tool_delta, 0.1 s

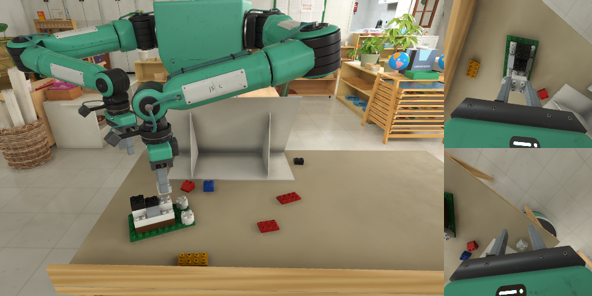R -311 364 733, 0 100 1, -72 0 70, 46. L -150 359 522, 0 100 0, -34 0 94, 30. Base. Camera 1211, -1 45 89, 100 1 0

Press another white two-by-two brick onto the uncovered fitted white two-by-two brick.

R500500500500500500500 L500500502500500500487 B500500500
